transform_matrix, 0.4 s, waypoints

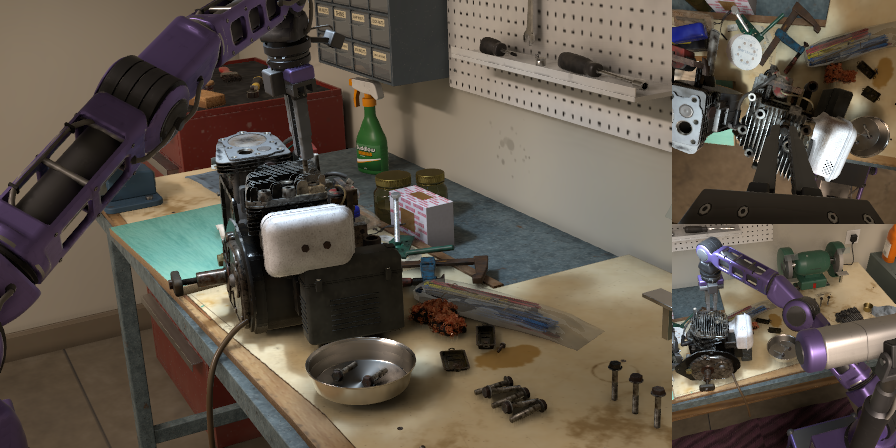R 584 392 271, 11 8 -99, 6 -100 -8, 12. Camera 34 -1009 663, 37 87 -32, 91 -41 -7
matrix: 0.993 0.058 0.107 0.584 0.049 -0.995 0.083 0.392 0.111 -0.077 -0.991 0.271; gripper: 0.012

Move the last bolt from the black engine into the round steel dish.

matrix: 0.985 -0.076 0.154 0.584 -0.095 -0.988 0.123 0.392 0.143 -0.136 -0.980 0.299; gripper: 0.000
